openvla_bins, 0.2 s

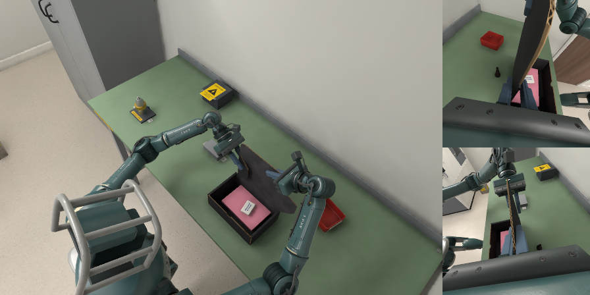R 169 86 1045, -55 -13 82, 74 -54 41, 3. L 83 66 1166, 56 83 8, -74 54 -41, 17. Base. Camera 1136, 0 -61 -79

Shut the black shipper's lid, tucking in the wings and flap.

128 128 128 128 128 128 7 128 128 128 128 128 128 15 128 128 128
